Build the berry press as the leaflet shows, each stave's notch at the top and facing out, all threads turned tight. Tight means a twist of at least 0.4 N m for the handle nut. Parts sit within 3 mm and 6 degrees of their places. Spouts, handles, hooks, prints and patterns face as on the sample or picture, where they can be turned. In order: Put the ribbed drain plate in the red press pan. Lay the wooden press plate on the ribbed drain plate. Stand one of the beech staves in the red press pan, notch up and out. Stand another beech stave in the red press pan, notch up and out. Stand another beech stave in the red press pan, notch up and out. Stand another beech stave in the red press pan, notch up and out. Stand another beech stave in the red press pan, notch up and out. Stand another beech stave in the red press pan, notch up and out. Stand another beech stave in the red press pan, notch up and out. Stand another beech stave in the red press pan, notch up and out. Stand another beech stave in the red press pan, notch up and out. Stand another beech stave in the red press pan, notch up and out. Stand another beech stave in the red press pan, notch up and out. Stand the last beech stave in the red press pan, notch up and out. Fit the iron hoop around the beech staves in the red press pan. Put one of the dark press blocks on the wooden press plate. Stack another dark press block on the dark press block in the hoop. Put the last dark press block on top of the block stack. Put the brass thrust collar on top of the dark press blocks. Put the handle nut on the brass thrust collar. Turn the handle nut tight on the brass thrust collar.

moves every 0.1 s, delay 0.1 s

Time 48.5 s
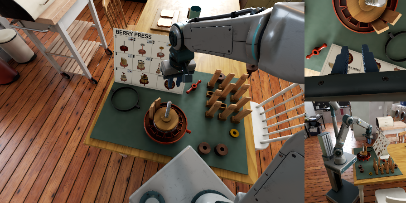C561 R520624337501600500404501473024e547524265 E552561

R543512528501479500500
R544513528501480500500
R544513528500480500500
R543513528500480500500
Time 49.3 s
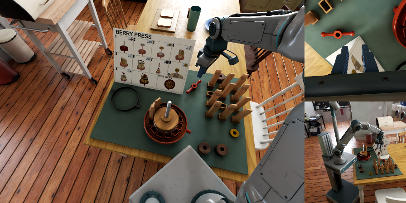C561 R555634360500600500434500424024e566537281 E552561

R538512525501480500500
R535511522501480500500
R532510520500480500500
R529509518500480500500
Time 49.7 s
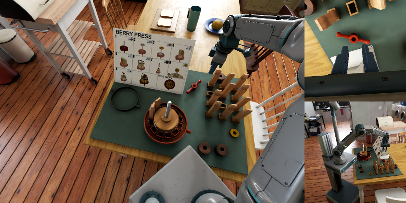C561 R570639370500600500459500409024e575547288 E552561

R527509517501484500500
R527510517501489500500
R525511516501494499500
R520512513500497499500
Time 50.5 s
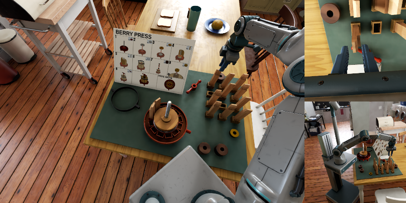C561 R586646380500600500480500402024e583562296 E552561

hold
R498506500500498500500
R497512500500497499500
R497519500
R498521500500499499500
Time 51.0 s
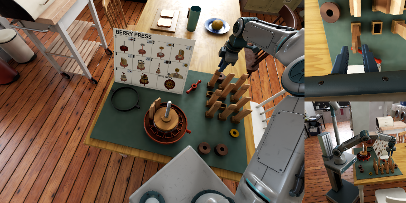C561 R585649380501600500482500402024e583562297 E552561

R499520500
R500515500
R500509500
hold
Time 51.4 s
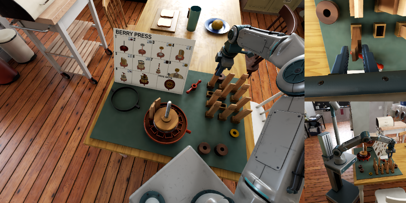C561 R584656380501600500483500401024e583565299 E552561

hold
R501499499501500500476
hold
R501499500500500500500
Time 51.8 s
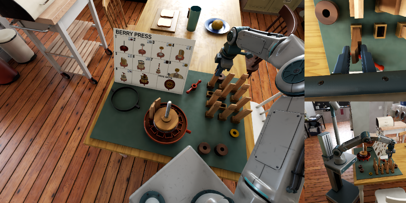C561 R584657380501600500483500401010e583566299 E552561

hold
R500498500
R500488500
R500476500
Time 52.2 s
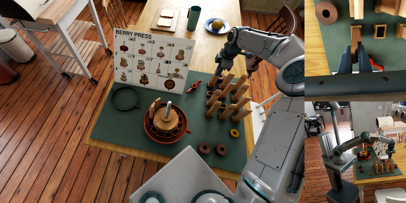C561 R585657380501600500483500401010e583566299 E552561

R500467500500501500500
R499463500500502500500
R495456497500506500500
R489451494500511500500
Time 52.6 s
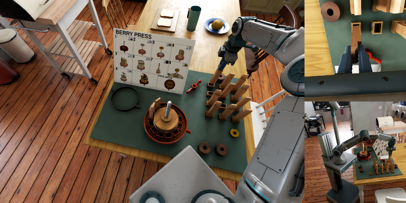C561 R585645380501600500482500402010e582561296 E552561

R475456487500514500500
R462466481500514500500
R453476476500513500500
R450481475500513501500
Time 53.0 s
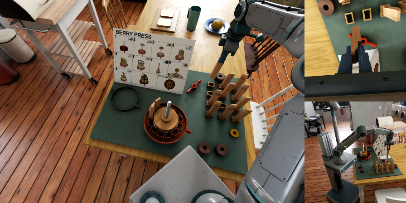C561 R575628375502600500465501406010e576549290 E552561

R450484474499513501500
R450484474499512501500
R450484474499512500500
R449483474500512500500
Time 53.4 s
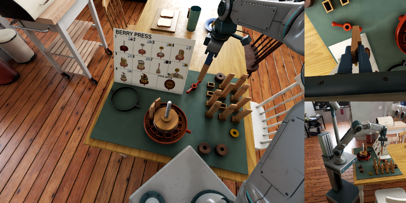C561 R555621365501600500448501414010e566538282 E552561

R449483474500513500500
R450484473500513500500
R451484472499512500500
R452484471499512500500
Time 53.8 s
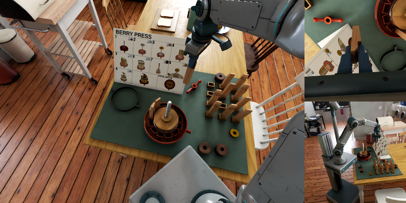C561 R535615354501600501434502425010e556530273 E552561

R455484467499513501500
R459484462500513501500
R463483457500512500500
R466484454500512500500
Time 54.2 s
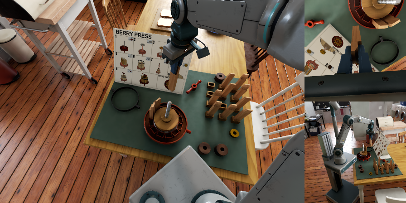C561 R516608341501600501421501438010e548524264 E552561

R467485453499513500500
R469487454499513500500
R472499460499514500500
R477516468500514500500
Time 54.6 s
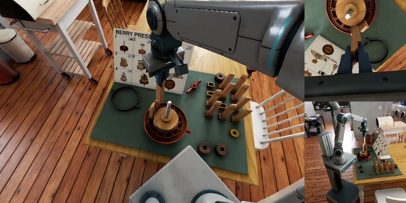C561 R502602323501600501412501453010e543518249 E552561

R486536481500514500500
R494550492500514501500
R499557498499514501500
R501556500500512500500
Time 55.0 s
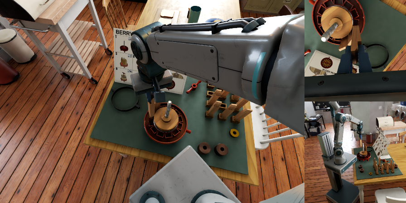C560 R496615314501600501404501472010e541518249 E552561

R500547500500509500500
R500535500500506500500
R500518500
hold
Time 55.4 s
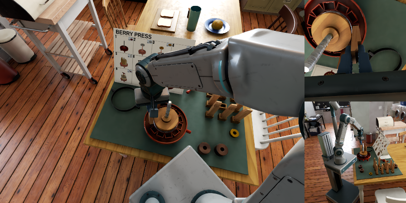C561 R496634313501600500401501485010e539522260 E552561

hold
R501499500
hold
R500500500
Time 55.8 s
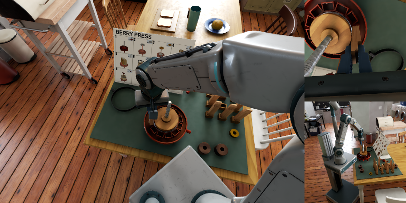C561 R496636313501600500401501486010e539523261 E552561

R500500500
R500501502
R500503503
R500504502
R500506500
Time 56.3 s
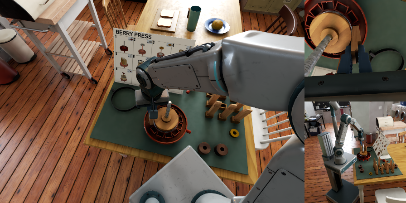C561 R496636314501600500401501486010e539523261 E552561

R500508499
R500512499
R500516500
R500517500
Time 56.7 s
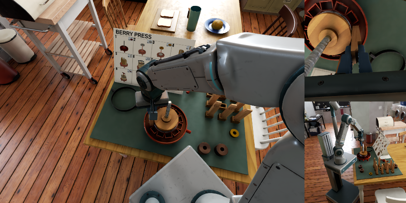C561 R496640314501600500401501486010e539524264 E552561

R501513500
R501508500
hold
hold
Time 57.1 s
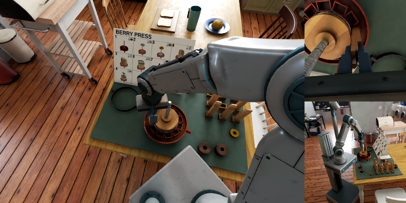C561 R496645314500600500401500486010e538526267 E552561

R500501500500501500514
hold
hold
hold
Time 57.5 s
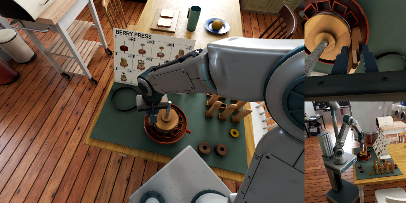C561 R496645314500600500401500487024e538526267 E552561

R500499499
R500488500500499500500
R501474501500498500500
R504461506500492500500
R508459513500486500500
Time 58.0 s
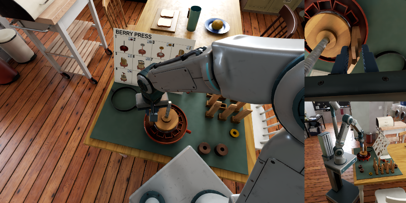C561 R496641314500600500401500485024e539524264 E552561

R512468522500483500500
R516481530500483500500
R522494538500483500500
R527502544500483500500
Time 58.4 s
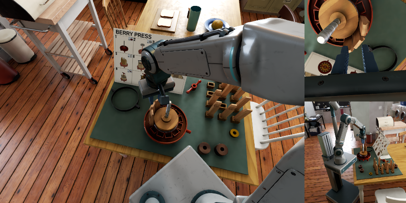C560 R500628322500600500406501465024e543523261 E552561

R533508544500483500500e520516530
R538511540501483500500
R543512532501483500500
R546511524501483500500
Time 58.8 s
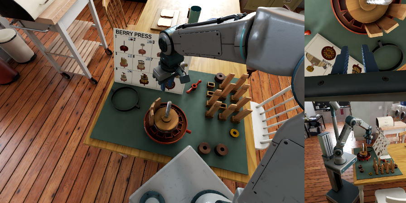C561 R513630339500600500418500443024e550529272 E552561

R549511517501483500500
R552511511501482500500
R554511506500481500500
R555511503500482500500
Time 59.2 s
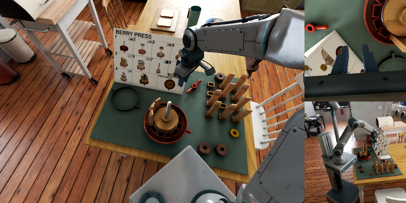C561 R533635347500600500434500425024e560532276 E552561

R556511501501482500500
R556512499501482500500
R552511498500481500500
R547510499500482500500
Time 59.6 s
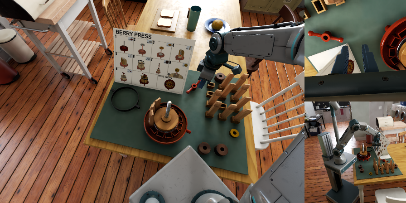C561 R555639348500600500456500410024e572535275 E552561

R541510499501486500500
R536509499501490500500
R527510499
R518510500500498499500
